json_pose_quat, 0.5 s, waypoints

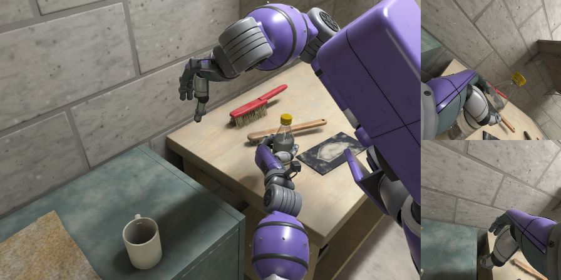R 494 -273 1202, 26 -5 -96, 44 -89 16, 60, tips 15 9 124, 21 84 125, 4 85 125, -13 85 122. L 269 -411 1000, -56 -82 -10, -82 57 -6, 43, tips 16 -14 124, 20 -72 125, 4 -72 125, -12 -74 122. Camera 395 368 1585, 8 -80 -59, -100 -7 -4
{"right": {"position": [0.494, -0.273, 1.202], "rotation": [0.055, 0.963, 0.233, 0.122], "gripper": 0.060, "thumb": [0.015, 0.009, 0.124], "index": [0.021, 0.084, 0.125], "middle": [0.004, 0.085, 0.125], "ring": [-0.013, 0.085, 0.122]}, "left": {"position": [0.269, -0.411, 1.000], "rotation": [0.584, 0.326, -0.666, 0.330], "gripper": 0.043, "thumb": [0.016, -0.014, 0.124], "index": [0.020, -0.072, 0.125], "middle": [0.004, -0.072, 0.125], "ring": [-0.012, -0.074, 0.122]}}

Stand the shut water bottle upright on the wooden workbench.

{"right": {"gripper": 0.061, "thumb": [0.014, 0.009, 0.125], "ring": [-0.012, 0.085, 0.122]}, "left": {"position": [0.270, -0.410, 0.988], "rotation": [0.581, 0.327, -0.669, 0.330], "gripper": 0.028, "thumb": [0.016, -0.042, 0.118], "index": [0.020, -0.058, 0.122], "middle": [0.005, -0.064, 0.123], "ring": [-0.012, -0.069, 0.120]}}
